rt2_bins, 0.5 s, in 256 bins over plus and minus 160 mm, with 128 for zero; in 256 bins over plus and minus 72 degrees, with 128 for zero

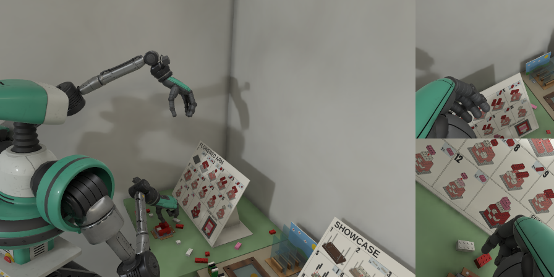R 474 -157 49, 11 -3 -99, 87 -48 11, 23, tips 15 21 123, 16 75 126, 6 44 74, -10 40 66, -21 39 59. L 508 -197 501, -27 -22 -94, -82 57 10, 45, tips 15 -17 124, 21 -77 125, 4 -77 125, -13 -77 122, -28 -80 109. Base. Camera -427 -862 878, 79 47 -38, 52 -85 3

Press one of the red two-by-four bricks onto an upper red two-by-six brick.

0 127 129 142 128 128 128 184 128 126 129 128 128 128 128 128 128 128 128 128 128 128 128 128 128 128 128 128 128 135 128 128 128 128 128 128 128 128 128 128 128 128 128 128 128 128 128 128
